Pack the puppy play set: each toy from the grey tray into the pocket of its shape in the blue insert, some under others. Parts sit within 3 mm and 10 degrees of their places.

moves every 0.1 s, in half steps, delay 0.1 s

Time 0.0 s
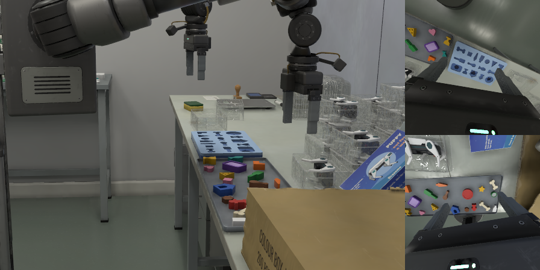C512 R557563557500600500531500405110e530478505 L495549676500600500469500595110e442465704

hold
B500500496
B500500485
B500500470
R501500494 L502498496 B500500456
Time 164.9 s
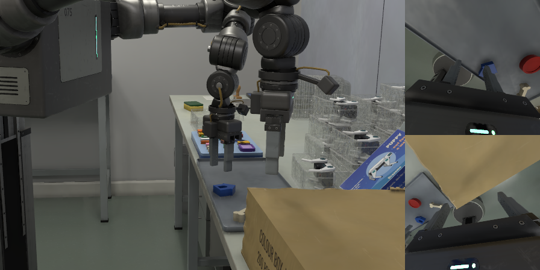C512 R534563481500600500479500402110e484477449 L514598587500600501551501414051e527502637

L505506452497514499500
L502508480497506499500
L501506497
L500504500
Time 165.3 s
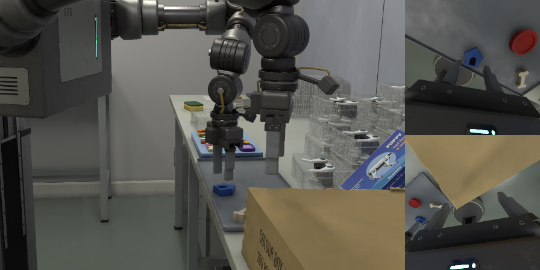C512 R534563481500600500479500402110e484477449 L515599578500600500542500409051e528503631

L500502500500500500500
hold
hold
hold
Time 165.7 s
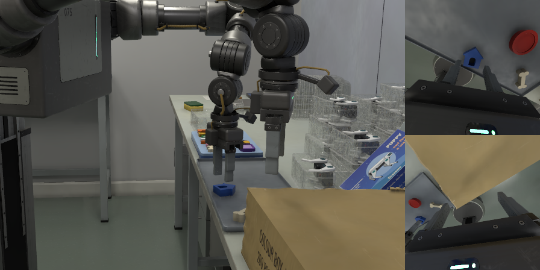C512 R534563481500600500479500402110e484477449 L515599578500600500542500409051e528503631

hold
hold
L500500500
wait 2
L500508500
L500518500500502500500
L500526500
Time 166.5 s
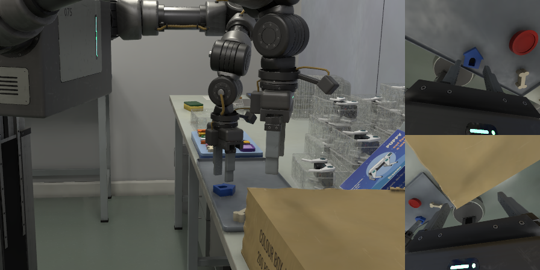C512 R534563481500600500479500402110e484477449 L515600578500600500542500409051e528505631

L500528500
L500524500
L497518499
L499510498
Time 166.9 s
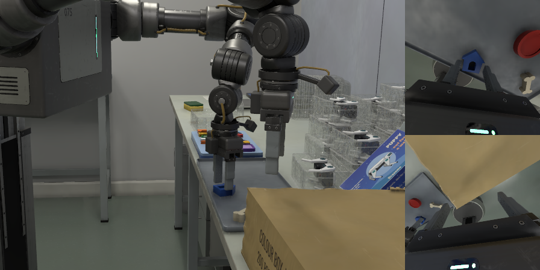C512 R534563481500600500479500402110e484477449 L515606578499600500542500409051e528509630

L500504500500500500460
L501502502500500500460
L500502500500500500460
L500500500500500500460
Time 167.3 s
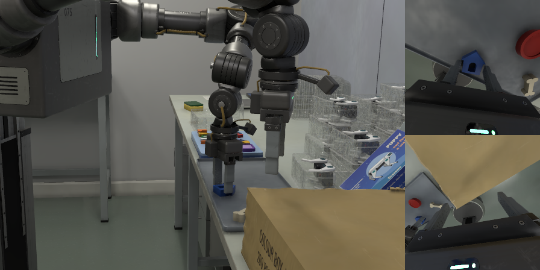C512 R534563481500600500479500402110e484477449 L515607578499600500541500409042e528509630

L500500500500500500490
L500500500500500500490
L500498500500500500490
L500492500e501488497
L500484500e501482497
